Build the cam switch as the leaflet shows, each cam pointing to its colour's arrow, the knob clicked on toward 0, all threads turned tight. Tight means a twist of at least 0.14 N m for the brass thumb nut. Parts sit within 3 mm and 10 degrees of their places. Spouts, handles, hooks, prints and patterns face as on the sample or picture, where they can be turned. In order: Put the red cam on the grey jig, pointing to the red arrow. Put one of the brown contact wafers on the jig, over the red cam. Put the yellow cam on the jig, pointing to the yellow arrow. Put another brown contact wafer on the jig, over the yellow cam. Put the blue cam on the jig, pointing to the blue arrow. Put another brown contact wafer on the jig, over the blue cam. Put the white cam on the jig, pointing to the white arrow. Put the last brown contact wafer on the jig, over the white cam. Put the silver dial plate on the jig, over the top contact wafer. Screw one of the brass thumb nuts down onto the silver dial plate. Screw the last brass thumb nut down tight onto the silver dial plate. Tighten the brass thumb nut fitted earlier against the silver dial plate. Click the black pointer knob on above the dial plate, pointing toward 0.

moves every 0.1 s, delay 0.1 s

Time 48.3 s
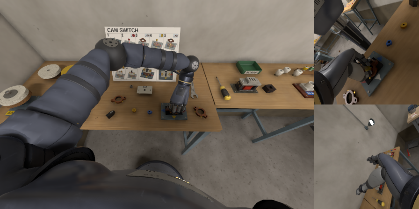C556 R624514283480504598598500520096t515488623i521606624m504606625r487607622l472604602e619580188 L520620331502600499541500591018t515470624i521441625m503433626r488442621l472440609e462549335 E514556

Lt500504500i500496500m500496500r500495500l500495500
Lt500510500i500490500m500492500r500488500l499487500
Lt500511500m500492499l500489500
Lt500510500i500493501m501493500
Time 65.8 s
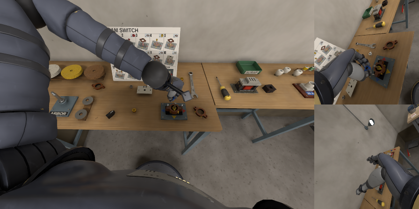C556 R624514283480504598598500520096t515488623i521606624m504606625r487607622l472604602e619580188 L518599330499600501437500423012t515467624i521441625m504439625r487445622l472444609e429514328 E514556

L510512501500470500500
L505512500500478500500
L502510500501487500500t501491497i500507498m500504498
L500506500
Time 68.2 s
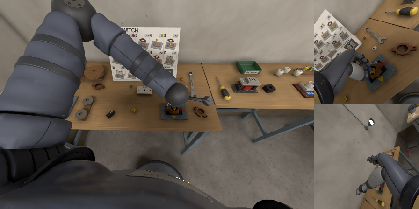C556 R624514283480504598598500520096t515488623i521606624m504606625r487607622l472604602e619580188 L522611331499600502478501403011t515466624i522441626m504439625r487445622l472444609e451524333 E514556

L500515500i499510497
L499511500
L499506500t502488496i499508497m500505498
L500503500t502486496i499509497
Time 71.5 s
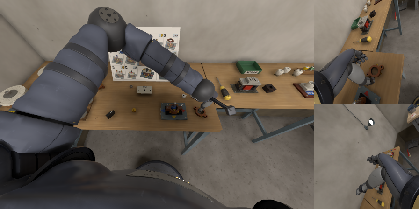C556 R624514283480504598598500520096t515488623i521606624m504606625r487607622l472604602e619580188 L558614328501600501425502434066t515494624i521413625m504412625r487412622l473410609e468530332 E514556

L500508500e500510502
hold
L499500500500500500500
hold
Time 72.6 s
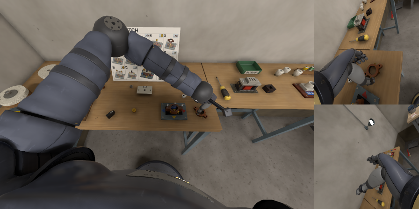C556 R624514283480504598598500520096t515488623i521606624m504606625r487607622l472604602e619580188 L558619329500600500424500435066t515494624i521413625m504412625r487412622l473410609e468535332 E514556

L500516500e501519502
L500517500e498525503
L500515501t500496500i500504500m500504500r500504500l500506501e498520502
L500511500t500488500i500512500m500512500r500512500l500513501
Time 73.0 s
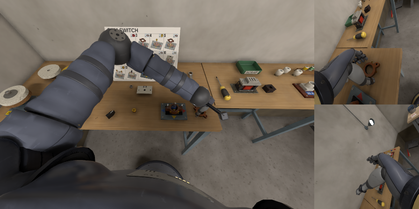C556 R624514283480504598598500520096t515488623i521606624m504606625r487607622l472604602e619580188 L558625328500600500424500435066t515494624i521413625m504412626r487412622l473410609e468542333 E514556

L500506500t500488500i500512500m500512500r500512500
L500503500t500498500i500501500m500501500r500506500l500504499
Lt500493499i500502499m500501499r500504500l500503499
Lt501487498i500506499m500502499
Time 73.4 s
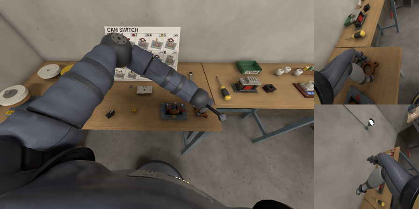C556 R624514283480504598598500520096t515488623i521606624m504606625r487607622l472604602e619579188 L558627329500600500424500435048t515485625i521422625m504421625r487424622l473422609e468544333 E514556

Lt501483497i500509499m500505499r500503500
hold
Lt501483497i500510499m500506499r500503499l500502500
Ll500503500
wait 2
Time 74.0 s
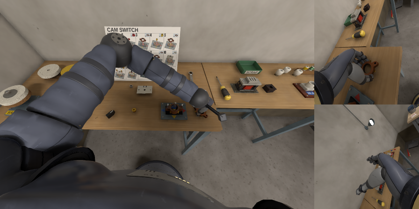C556 R624514283480504598598500520096t515488623i521606624m504606625r487607622l472604602e619579188 L558627329500600500424500435044t515483624i521424625m504423625r487427621l472427609e469544333 E514556

L500493500
L499484500500499500500
L498472500500494500500
L494463500500487500500e499475498
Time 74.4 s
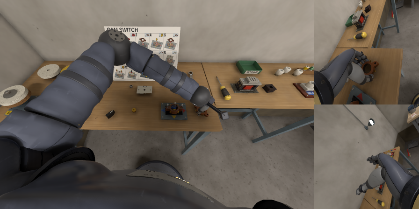C556 R624514283480504598598500520096t515488623i521606624m504606625r487607622l472604602e619579188 L558624329500600500424500435044t515483624i521424625m504423625r487427621l472427609e468542333 E514556

L485455501500480500500e494469498
L474452501500475500500e488468498
L460458502500473501500e480472499
L450469503500472501500e475475499
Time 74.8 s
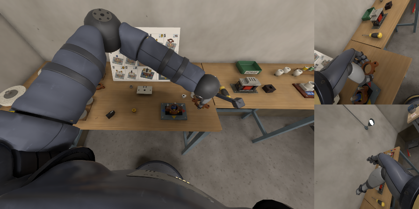C556 R624514283480504598598500520096t515488623i521606624m504606625r487607622l472604602e619580188 L550604329500600500449501414044t515483624i521424625m504423625r487427621l472427609e464531333 E514556

L446484503499473500500e472483500
L449496503499476500500
L458508503500480501500
L470516502500484501500
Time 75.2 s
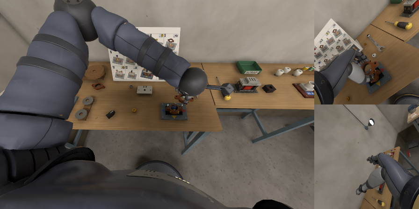C556 R624514283480504598598500520096t515488623i521606624m504606625r487607622l472604602e619580188 L528598331501600500484500401044t515483624i521424625m504423625r487427621l472427609e453524333 E514556

L484518501500489501500
L494515500500494501500
L499508500
hold
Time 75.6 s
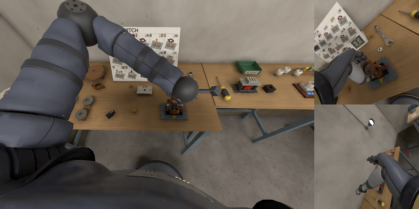C556 R624514283480504598598500520096t515488623i521606624m504606625r487607622l472604602e619580188 L522604331500600500498500400044t515483624i521424625m504423625r487427621l472427609e451528334 E514556

hold
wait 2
Lt500483497i499510498m501506499r501501500
hold
hold
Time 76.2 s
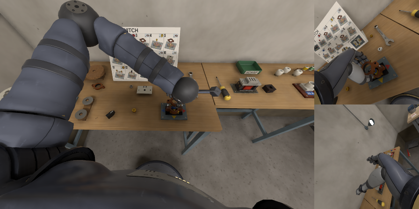C556 R624514283480504598598500520096t515488623i521606624m504606625r487607622l472604602e619580188 L522605331500600500498500400044t515483624i521424625m504423625r487427621l472427609e451528334 E514556

L499503500500499500500
L499507500
L500510500e505503500
L500512500
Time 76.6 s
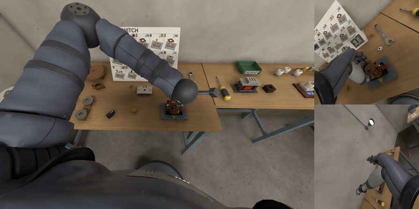C556 R624514283480504598598500520096t515488623i521606624m504606625r487607622l472604602e619580188 L522606331500600500499500400044t515483624i521424625m504423625r488427621l472427609e452529334 E514556

L500511500
L500508499
hold
hold
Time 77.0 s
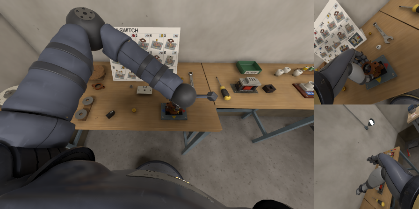C556 R624514283480504598598500520096t515488623i521606624m504606625r487607622l472604602e619580187 L522611331500600500499500400044t515483624i521424625m504423625r488427621l472427609e453531335 E514556

L499500500
hold
L500501500
L500504500
L500507500
L500511500
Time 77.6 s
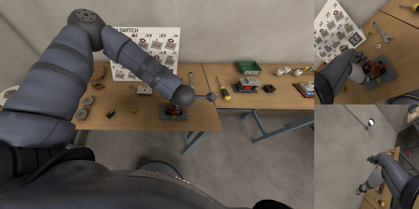C556 R624514283480504598598500520096t515488623i521606624m504606625r487607622l472604602e619580188 L522612331500600500499500400044t515483624i521424625m504423625r488427621l472427609e453532335 E514556

L500514500
L500511500
L500506500
hold
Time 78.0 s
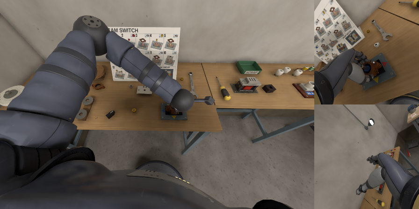C556 R624514283480504598598500520096t515488623i521606624m504606625r487607622l472604602e619580187 L522617331500600500499500400044t515483624i521424625m504423625r488427621l472427609e454535335 E514556

L499501499
hold
hold
Lt501487498i500507499m500504499r500501500
L499501500t500496500i500502500m500502500r500501500
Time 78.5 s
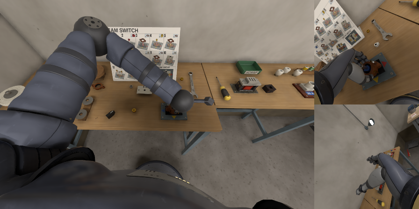C556 R624514283480504598598500520096t515488623i521606624m504606625r487607622l472604602e619580187 L522617331500600500499500400044t515483624i521424625m504423625r488427621l472427609e455536335 E514556

Lt500501500i500499500m500499500r500499500l500499500
L500501500t500502500i500498500m500498500r500497500l500497500
Lt500503500i500497500m500496500r500496500l500496500
Lt500504500i500496500m500496500r500495500l500495500
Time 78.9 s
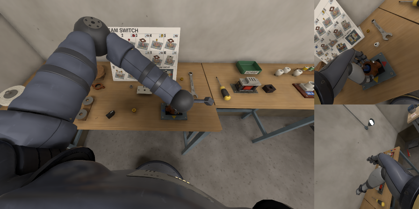C556 R624514283480504598598500520096t515488623i521606624m504606625r487607622l472604602e619580188 L522618331500600500499500400048t515485624i521422625m504421625r488425621l472425609e455536335 E514556

Lt500506500i500494500m500495500r500490500l501491501
hold
Ll500493500
L500497500
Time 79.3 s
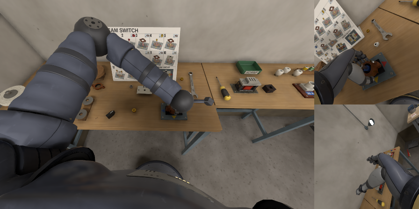C556 R624514283480504598598500520096t515488623i521606624m504606625r487607622l472604602e619580188 L522618331500600500499500400060t515491624i521416625m504416625r488415621l473415610e455536335 E514556

L500490500
L499481500t500494500i500505500m500506500r500506500l500505500e496485498
L500469500m500510500r500511500l500510500e495477496
L501464501500502500500t500494500i500505500m500505500r500505500l500505500
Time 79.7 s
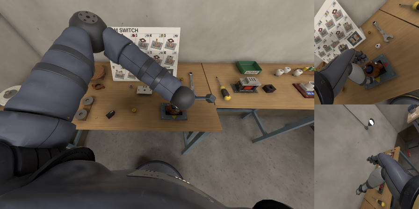C556 R624514283480504598598500520096t515488623i521606624m504606625r487607622l472604602e619580187 L521612331500600500499500400055t515488624i521418625m504419625r488418621l473417610e454533335 E514556

L502471503500508500500t500496500i500505500m500505500r500505500l500503500
L505481508500516500500t500496500i500505500l500502500
L510487516500525500500t500496500m500502500
L513491522500530500500t500496500m500501500e475497499
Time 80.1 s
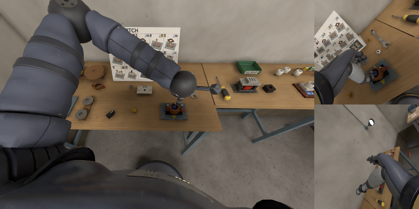C556 R624514283480504598598500520096t515488623i521606624m504606625r487607622l472604602e619580188 L524600333500600500482500402043t515483624i521424625m504425625r488425621l473422610e448525334 E514556

L515495525500533500500t499500500l500499500e477499499
L516500525500534500500t499500500l500500499
L516505525500534499500
L515509524499534499500l500501500
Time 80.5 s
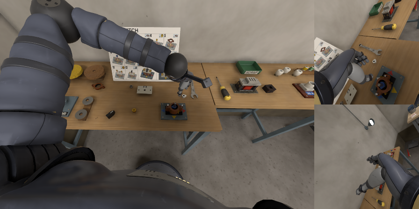C556 R624514283480504598598500520096t515488623i521606624m504606625r487607622l472604602e619580188 L530599344499600500437500422040t515481624i521425625m504426625r488425621l473423609e439525334 E514556

L514513522499534500500t501500500
L513516520500533500500e506511503
L511520516500531499500e508517504
L509520513501529499500e504530505
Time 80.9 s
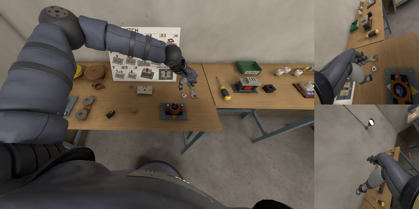C556 R624514283480504598598500520096t515488623i521606624m504606625r487607622l472604602e619580187 L536605353499600500408499461040t515481624i521425625m504426625r488425621l473423609e438531335 E514556

L505522509501528499500e502543505
L503524507500528499500e505544503
L501521504500522499500e506534501
L501515501500513500500
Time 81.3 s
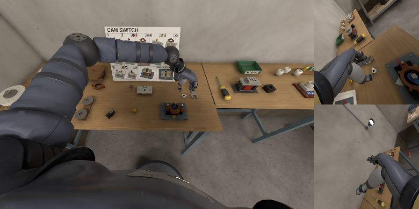C556 R624514283480504598598500520096t515488623i521606624m504606625r487607622l472604602e619580187 L539614356500600499400500501040t515481624i521425625m504426625r488425621l473423609e440546337 E514556

L500508499501506500500
L500503499
hold
hold
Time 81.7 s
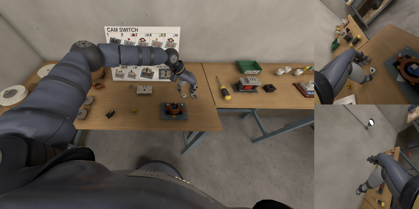C556 R624513283480504598598500520096t515488623i521606624m504606625r487607622l472604602e619579188 L539617356500600500400500509040t515481624i521425625m504426625r488425621l473423609e441551337 E514556

hold
hold
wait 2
L500503500
L500507500
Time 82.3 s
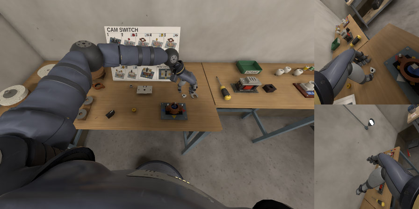C556 R624513283480504598598500520096t515488623i521606624m504606625r487607622l472604602e619579188 L539617356500600500400500509040t515481624i521425625m504426625r488425621l473423609e442551337 E514556

L500513500500501500500
L500516500
L500517500500501500500
L500515500t500496500i500504500m500504500r500504500l500504500
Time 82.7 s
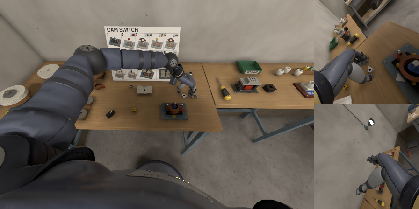C556 R624513283480504598598500520096t515488623i521606624m504606625r487607622l472604602e619579188 L539623356500600500401500510040t515481624i521425625m504426625r488425621l473423609e442555336 E514556

L500511500t500488500i500512500m500512500r500512500l500512500
L500506500m500512500l500512500
L500503499t500489500i500512500m500511500r500512500l500511500
Lt500496500i500505500r500505500
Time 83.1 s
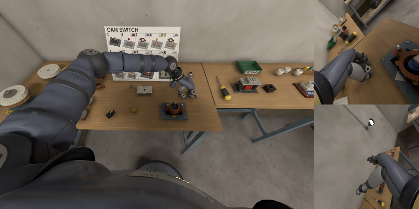C556 R624513283480504598598500520096t515488623i521606624m504606625r487607622l472604602e619579188 L539627357500600500401500511020t515472625i521436625m504437626r488436621l472435609e443558336 E514556

Lt500499500i500501500m500501500r500505500l500504500
Lt501493498i499502499m500501499r500504500l500504500
Lt501486496i499506498m500503498
Lt502481494i499508497m500505498
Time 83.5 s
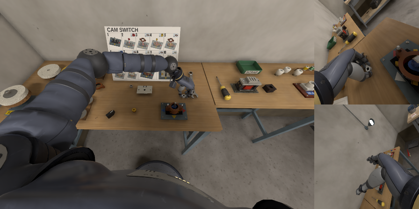C556 R624514283480504598598500520096t515488623i521606624m504606625r487607622l472604602e619579188 L539627356500600500401500511017t515471625i521439626m504439626r488443622l472441609e443558336 E514556

Lt502483495
Lt501484495i500510497m501507498r500502500l500501500
hold
hold
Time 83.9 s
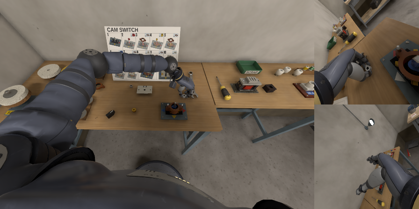C556 R624513283480504598598500520096t515488623i521606624m504606625r487607622l472604602e619579188 L539627356500600500401500511014t515469624i521439625m504440626r488444622l472443609e443558336 E514556

L499493500
L499484499e498488501
L499477499500493500500e496478502
L499475498500486500500e494469502
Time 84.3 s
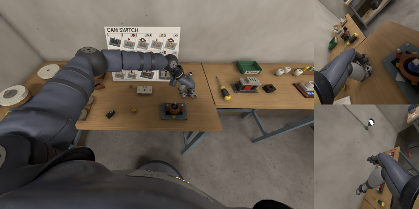C556 R624514283480504598598500520096t515488623i521606624m504606625r487607622l472604602e619580187 L539623356500600500400500509014t515468624i522439625m504440626r488446622l472443609e442556336 E514556

L497473496500479501500e494456500
L496471494500475500500e495447497
L494472491500473500500e496454495
L491475486499473501500e491472495
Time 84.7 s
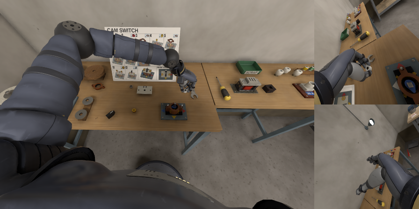C556 R624514283480504598598500520096t515488623i521606624m504606625r487607622l472604602e619580187 L537611354500600501403500477014t515468624i522439625m504440626r488446622l472443609e440538336 E514556

L490476485499473500500e489484496
L486478481500470500500e491485496
L483480476500466500500e495484496
L481486471500464500500e502486497
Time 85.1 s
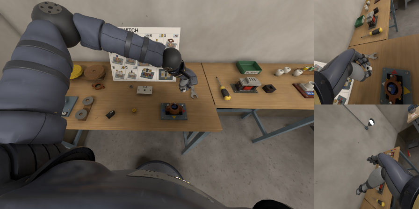C556 R624514283480504598598500520096t515488623i521606624m504606625r487607622l472604602e619580187 L532601346499600500421499439014t515468624i522439625m504440626r488446622l472443609e436529334 E514556

L479493469501465500500e509489498
L480503471501466500500e517494500
L483511475500468500500e524501502
L489516484499477501500e524506502
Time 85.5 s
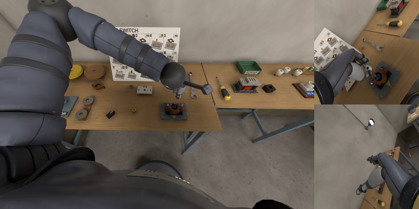C556 R624514283480504598598500520096t515488623i521606624m504606625r487607622l472604602e619580188 L523600335500600502461502408013t515468624i522439625m504440626r488446622l472443609e439524333 E514556

L495516493499487501500
L498511498499494501500m500507496
L499504499
hold
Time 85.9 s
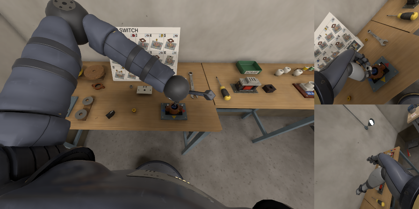C556 R624514283480504598598500520096t515488623i521606624m504606625r487607622l472604602e619580187 L521605331500600501478501402013t515468624i522439625m504441625r488446622l472443609e445527334 E514556

hold
hold
L500502500500498500500
L500503500501496500500
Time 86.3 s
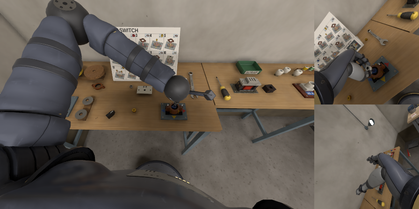C556 R624514283480504598598500520096t515488623i521606624m504606625r487607622l472604602e619580188 L521605331499600501479501402013t515468624i522439625m503441625r488446622l472443609e446527334 E514556

L500505499501496501500
L500505499500497501500
L500505500500498500500
L500504500
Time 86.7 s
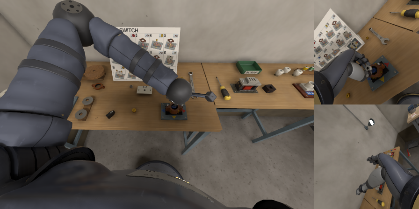C556 R624514283480504598598500520096t515488623i521606624m504606625r487607622l472604602e619580188 L521607331499600501484501401013t516468624i522439625m503441625r488446622l472443609e448528334 E514556

hold
Li498510497m501506498
hold
hold
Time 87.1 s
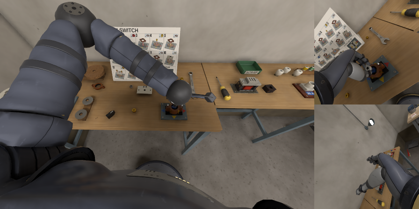C556 R624514283480504598598500520096t515488623i521606624m504606625r487607622l472604602e619580187 L521607331499600502484501401013t515468624i522439625m504441625r488446622l472443609e449529335 E514556

L499504500
L499509500
L500513500
L500514500
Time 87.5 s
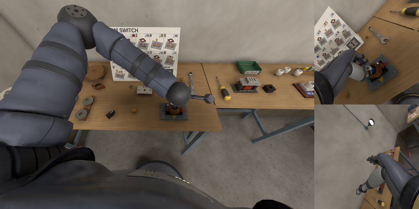C556 R624514283480504598598500520096t515488623i521606624m504606625r487607622l472604602e619580188 L521610331499600502484501401013t516468624i521439626m504441625r488446622l472443609e449530335 E514556

L500511500
L500507500
hold
Lt500486496i499511496
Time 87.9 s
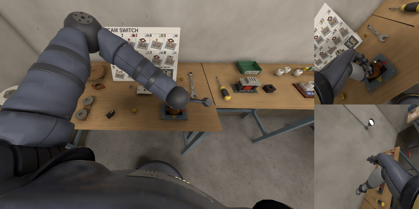C556 R624514283480504598598500520096t515488623i521606624m504606625r487607622l472604602e619580188 L521614331499600502484501401013t515468624i521439626m504441625r488446622l472443609e450533335 E514556

hold
hold
L499501500t500492498i500505499m500503499
Lt500499500i500499500m500499500
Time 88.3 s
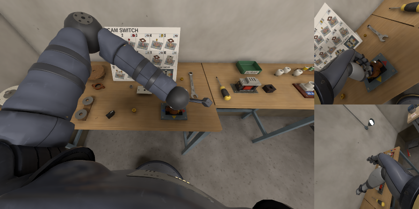C556 R624514283480504598598500520096t515488623i521606624m504606625r487607622l472604602e619580187 L521614331499600502484501401013t515469624i521440625m504441625r488446622l472443609e450533335 E514556

Lt500501500i500498500m500498500r500498500l500498500
L500501500t500503500i500497500m500497500r500497500l500497500
Lt500504500i500497500m500497500r500495500l500495500
Lt500509500i499492500m500490500r500490500l500492500
